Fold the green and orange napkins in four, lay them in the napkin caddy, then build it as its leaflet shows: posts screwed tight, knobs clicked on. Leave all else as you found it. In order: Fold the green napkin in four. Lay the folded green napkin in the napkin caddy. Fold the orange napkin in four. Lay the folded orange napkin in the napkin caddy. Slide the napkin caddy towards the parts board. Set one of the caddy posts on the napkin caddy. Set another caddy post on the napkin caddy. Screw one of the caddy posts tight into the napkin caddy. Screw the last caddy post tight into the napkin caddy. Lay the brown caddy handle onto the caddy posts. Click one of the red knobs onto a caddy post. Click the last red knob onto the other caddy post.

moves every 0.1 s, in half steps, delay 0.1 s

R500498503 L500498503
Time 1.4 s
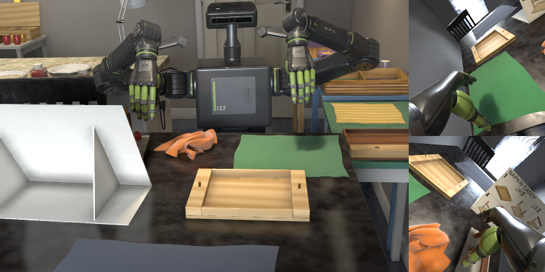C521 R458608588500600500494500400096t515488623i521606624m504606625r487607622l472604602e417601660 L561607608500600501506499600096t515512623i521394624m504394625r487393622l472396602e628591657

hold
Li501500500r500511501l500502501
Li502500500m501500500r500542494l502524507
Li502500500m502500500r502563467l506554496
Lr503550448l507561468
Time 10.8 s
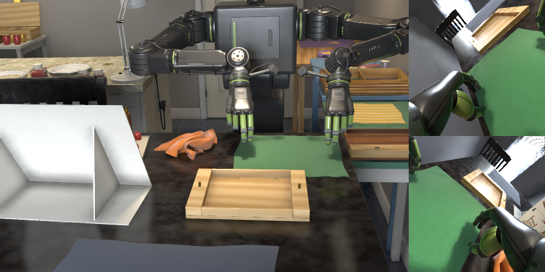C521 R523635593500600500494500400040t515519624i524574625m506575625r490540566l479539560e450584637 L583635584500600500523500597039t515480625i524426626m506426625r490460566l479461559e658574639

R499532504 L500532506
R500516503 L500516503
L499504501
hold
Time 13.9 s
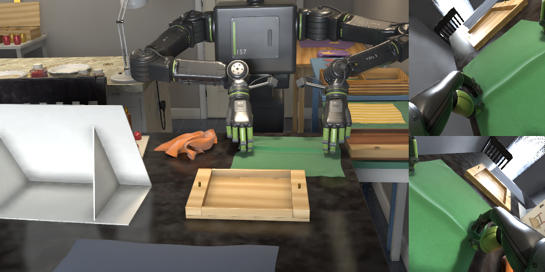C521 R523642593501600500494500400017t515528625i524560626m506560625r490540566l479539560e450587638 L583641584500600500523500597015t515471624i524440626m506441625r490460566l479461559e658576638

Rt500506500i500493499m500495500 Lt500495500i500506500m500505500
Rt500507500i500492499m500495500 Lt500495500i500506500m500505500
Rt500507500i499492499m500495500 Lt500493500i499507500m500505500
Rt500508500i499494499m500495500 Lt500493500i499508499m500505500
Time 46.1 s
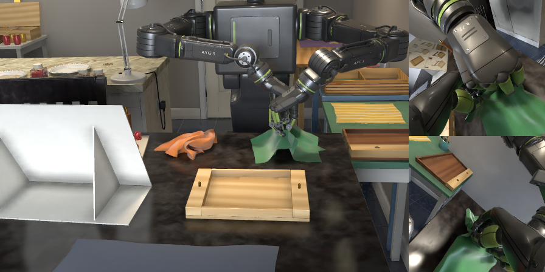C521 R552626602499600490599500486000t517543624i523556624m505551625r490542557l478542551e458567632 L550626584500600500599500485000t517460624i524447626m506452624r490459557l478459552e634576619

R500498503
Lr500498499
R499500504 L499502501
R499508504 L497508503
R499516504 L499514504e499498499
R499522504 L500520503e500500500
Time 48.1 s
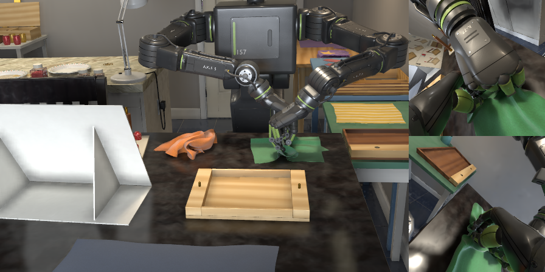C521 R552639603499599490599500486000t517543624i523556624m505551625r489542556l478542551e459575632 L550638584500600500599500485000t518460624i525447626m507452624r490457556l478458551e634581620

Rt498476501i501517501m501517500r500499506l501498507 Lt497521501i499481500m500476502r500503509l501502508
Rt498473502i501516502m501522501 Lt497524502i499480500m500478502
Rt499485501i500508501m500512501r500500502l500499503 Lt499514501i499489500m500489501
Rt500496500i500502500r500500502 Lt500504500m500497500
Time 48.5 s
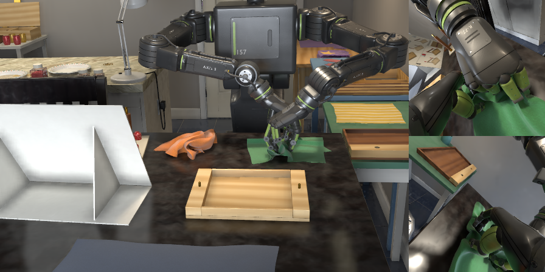C521 R552640603499600490599500486032t515523624i524572625m506569625r490541563l479540558e459575632 L550638584500600500599500485033t515477625i524429626m506429625r490460564l479461558e634581620

Rr500500502 Lr500500501
Rr500500502
Rm500499500
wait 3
R499480501t500498500i500501500m500502500 L499480501t500501500i500499500m500499500
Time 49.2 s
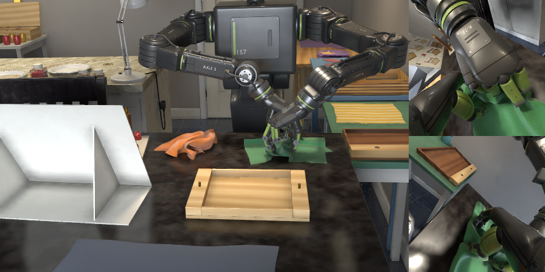C521 R552639603499600490599500486040t515519624i524574625m506574625r490541566l478539559e459575632 L550638584500600500599500485040t515481625i524425626m506425625r490460566l479460559e634581620

R499462501 L499462501
R497448503e493468501 L501446501
R489440503e489464503 L508440500500498500500
R465438498506502500500 L531444492500494500500
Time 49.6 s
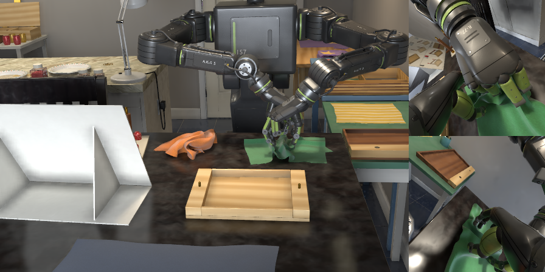C521 R552633603499600490599500486043t515518624i524575625m506576626r490541566l478539559e458571632 L550631584500600500599500485042t515482625i524424626m506425625r490460566l479460559e635578620

R439444493513506499500 L554454483500488500500
R428454479514508497500 L565466478500482500500
R429468463511510497500 L565478478500478500500
R445486442507514499500 L555492479500474500500e537488526
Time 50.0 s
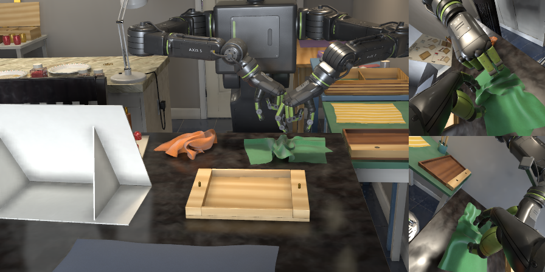C521 R541621601500600497598500482043t515518624i524575625m506576626r490541566l478539559e450567636 L560621581500600500600500493042t515482625i524424626m506424625r490460566l479460559e642573623

R461498424503516500500e507504496 L544502482500468500500
R475502429501514501500 L533506487500472500500
R480498443500512500500 L524504490500478500500
R489502472500508500500 L513506499501488499500
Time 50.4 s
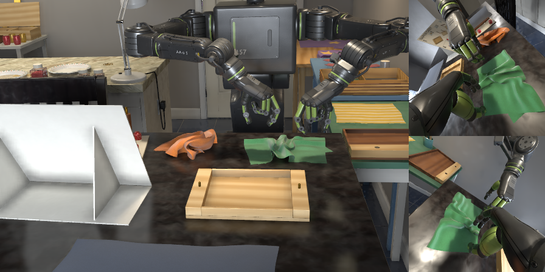C521 R531620585500600501596500471043t515518624i524575625m506576626r490541566l478539559e449568636 L571622576500600500599500516042t515482625i524424626m506424625r490460566l479460559e649571629

L503498503499496499500
R497498503
R497498503497500500500
L497498503500500500500
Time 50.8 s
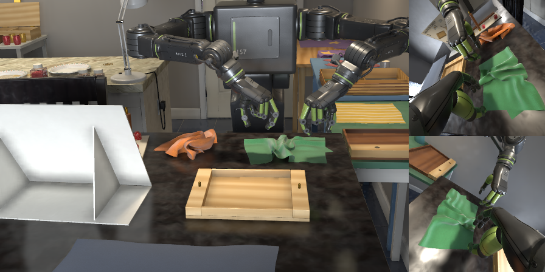C521 R531620583500600501595500468043t515518624i524575625m506576626r490541566l478539559e450568636 L572622576500600500598500520042t515482625i524424626m506424625r490460566l479460559e650571630

hold
R499500501500498500500 L497500503
R501510499500492500500 L494508503
R504524493500484500500 L490520504500502500500
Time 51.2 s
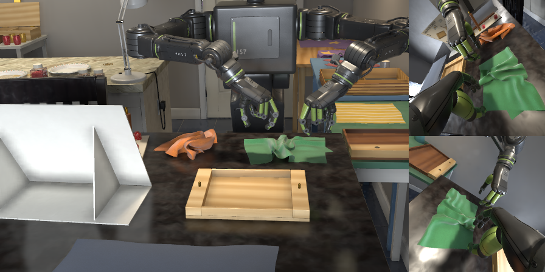C521 R531620582500600500595500469043t515518624i524575625m506576626r490541566l478539559e450568636 L572622576500600500598500520042t515482625i524424626m506424625r490460566l479460559e650571630

R504538484500476500500 L487530504
R509544480500472500500 L484538504500504500500
R509546480500470500500 L484538504
R507544484499472499500 L486536506500504500500
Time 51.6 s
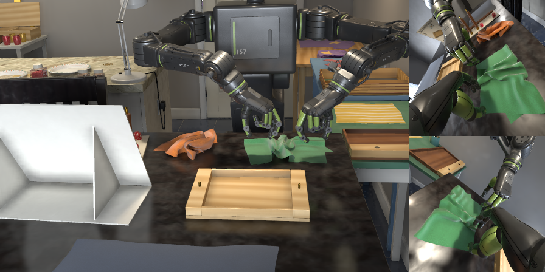C521 R532629578500600501599500488043t515518624i524575625m506576626r490541566l478539559e458577632 L569630576500600500598500518042t515482625i524424626m506424625r490460566l479460559e648575628

R503540492499482499500 L491532506
R501536499500492500500 L494528506
R499530501e513514499 L496524504
R497528503e507508499 L497524503499500499500
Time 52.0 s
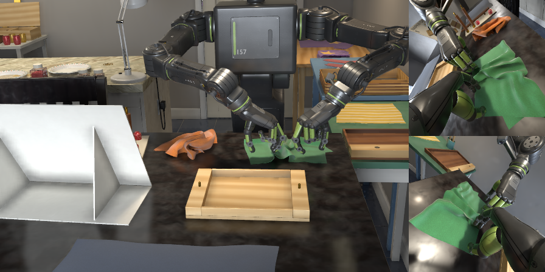C521 R533638576500600501600500499043t515518624i524575625m506576626r490541566l478539559e463583631 L568637576500600500599500517042t515482625i524424626m506424625r490460566l479460559e647578628

R499524501 L499520501
R500518503 L499514504
R499510504 L500506503
L500506503
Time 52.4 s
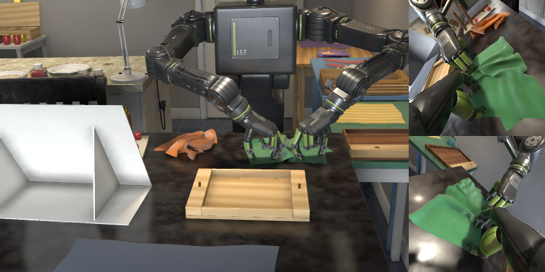C521 R533642576501600500600499499043t515517624i524575625m506575625r490541566l478539559e463584631 L567640576500600500599500517042t515482625i523425626m506425625r490460566l479460559e646580627

Lm500499500
Ri500501501
Rt500505501i500496501m500496501 Lt500494500i500505500m500505500
Rt500505500i500496500
Rt500505500i500494500m500496501 Li500505500m500505500
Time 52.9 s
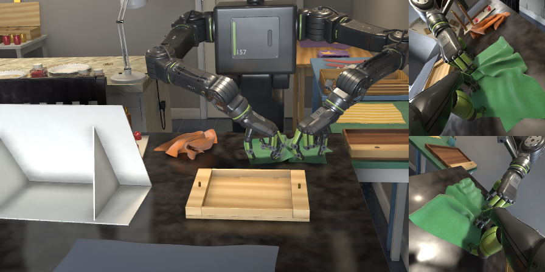C521 R534642576501600500600499499040t515518625i524573626m506573625r490541566l478539559e464584631 L567640576500600499599501517038t515480625i523426626m506427625r490460566l479460559e646580627

Rt500506500i500494500m500495500 Lt500495500i500506500m500505500
Ri500495500m500495500 Lt500495500m500505500
Rt500505500i500494500m500495500 Lt500495500i500506500m500505500
Rt500506499i500494499m500495500 Lt500495500i500506500m500505500
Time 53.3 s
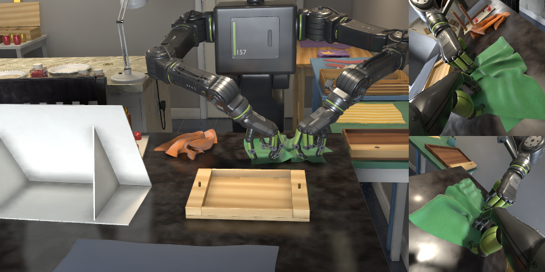C521 R534642576501600500600499499030t515522625i524567626m506568625r490541566l478539559e464584631 L567640576500600499599500517027t515475625i523432626m506433625r490460566l479460559e646580627

R497510503t500507500i500494500 Lt500494500i500506500m500505500
R497510503500500500500i500494500m500496501 Lt500494500i500506500m500505500
Rt501505500i500495500m500496501 Lt500494500i500506500m500505500
Rt501506500i500494500m500496501 Lt500494500i500506500m500505500
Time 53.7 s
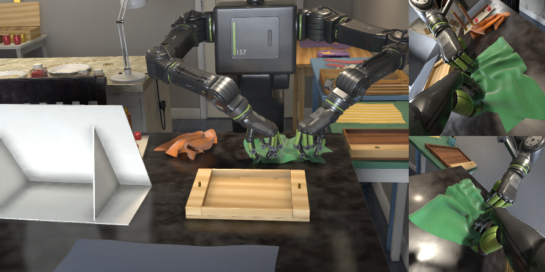C521 R534642576501600500600499499019t515527625i524560626m506562625r490541566l478539559e464584631 L567640576500600499599500517015t514469625i524439626m506439625r490460566l479460559e646580627

Rt500507500i500494500m500495500 Lt501494500i500507500m500505500
Rt500506500i500494500m500495500 Lt501494500i500507500m500506500
Rt500507499i500494499m500495500 Lt500494499i500507499m500506499
Rt500507499i500494499m500495500 Lt500493500i500507499m500506500
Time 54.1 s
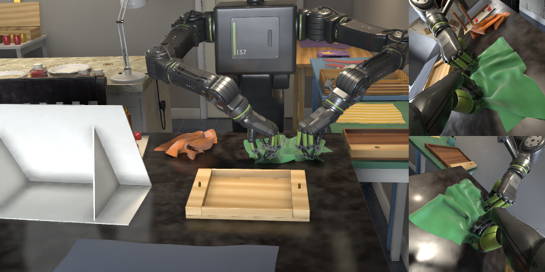C521 R534642576501600500600499499008t515532625i524554626m506556625r490541566l478539559e464584631 L567640576500600499599500517003t515463625i524445626m506445626r490460566l479460559e646580627

Rt500504499i500494499m500495500 Li500506499m500506500
Rt500502499m500495500 Lt500497499m500506500
Rm500495500 Lt501483494i497508497m499508496r500499499l500500499
Rm500495500 Lt503469488i495512495m498513492r500500497l500500497
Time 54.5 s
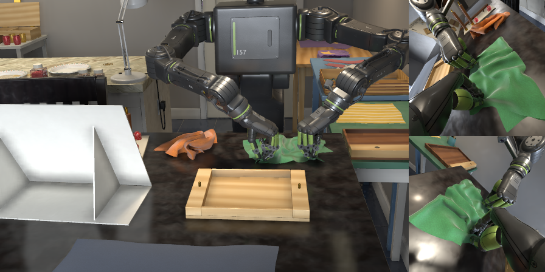C521 R534642576501600500600499499001t515533625i524547625m506550625r490541566l478539559e464584631 L567640576500600499599500517000t515462626i524452625m507450627r490460566l479460559e646580627

Rt502515496i498494498m500496498r500500499l501500499 Lt505460481i494516492m497516489
Rt503528490i495489495m499492494r500500497l501501498 Lr500500497
Rt505537483i494485492m498488491l501500497 Lr500500497l501499498
Ri495484492r500500497l501500497 Lm498514491r500500497l501499498
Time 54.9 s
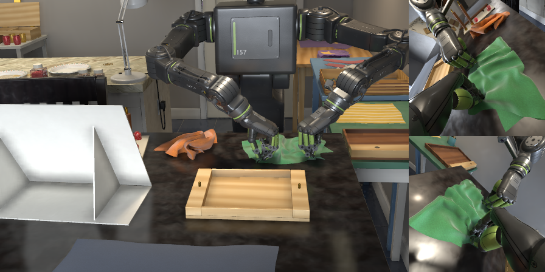C521 R534642576500600500600500499000t515535625i522547625m506548624r490541565l479539558e464584631 L568641576500600499599500517000t515453624i523454624m506453625r490460563l479460557e646580627

Ri498482491r500500497l500500498 Lr500500497l500499498
R499508504i495484492m498489493r500500497l500500498 Lt504470483r500500497l500500498
Rt505534484m498488493r500500497l500500498 Ll500500498
Rl500501498 Lr500499498l500499498
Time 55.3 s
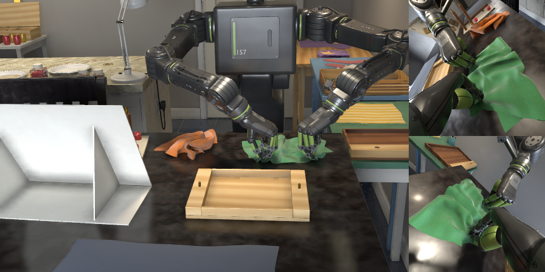C521 R533642576500600500600500499000t514537624i524546624m506547623r490541561l479539555e464584631 L567641576500600499599500517000t515452623i524454624m506453624r490460559l479459553e646580627

Ri494486493r500501497l500501498 Ll500499498
R499506504l500501498 Lr500499499
R499498507500502500500r500501498 L503494503r499499499
R497486508500504500500r500501498l500501499 L503482503500502500500
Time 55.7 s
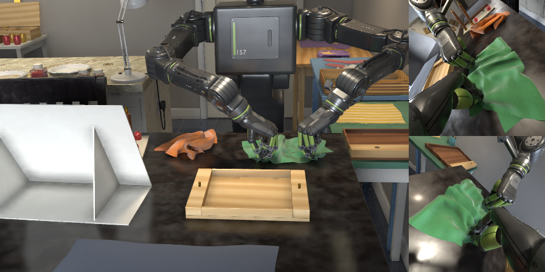C521 R533642576500600500600500499000t514537624i524545624m505547623r490541558l478540552e463584631 L567641577500600499599500517000t515452623i524454624m506453624r490459557l478459551e646580627

R496468510500506500500l500501499 L503466506r500499499
R493454513500508500500r500501499l500501499 L503456508500502500500r500499499
R491448514500510500500 L503454508500504500500r500498499
R493452516500508500500 L501454507500504500500e501476499
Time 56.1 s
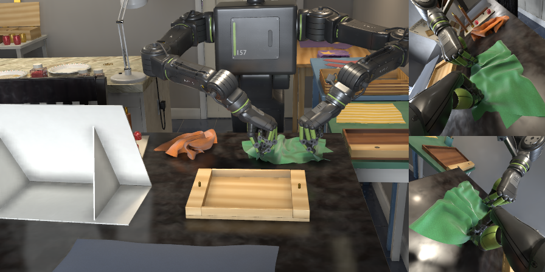C521 R532636578500600500600500494000t514538624i524546624m505547623r490542556l478542551e458579632 L569634577500600500599500515000t515452623i524454624m506453625r490458556l478458551e648577628

R494452511500508500500 L503456506
R494454511501508499500 L503456506500504500500t500505501i500496501m501497501r500501502l500501502
R493460510501508499500 L503464506r500502505l501502504
R496468510500506500500 L501468504t501500500i499499500m500499500r500502506l501502505
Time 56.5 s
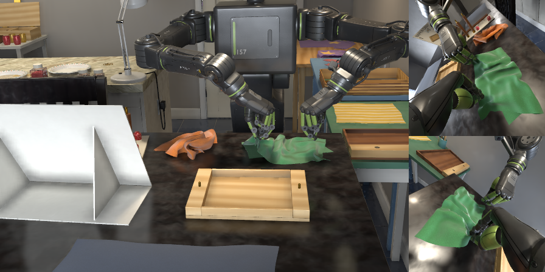C521 R531626580500600500599500488000t514538624i524546624m505547623r490542556l478542551e455574634 L570625578500600500599500512000t515453624i524451625m506451625r490458557l478459552e649573629

R496480507 L501480504t502491496i498505498m499505497r500499500l500499500
Lt502494496i499504498m499503498r500499497l500499498
Lt501500499i500501500m499500500
Lt501501499l500500499
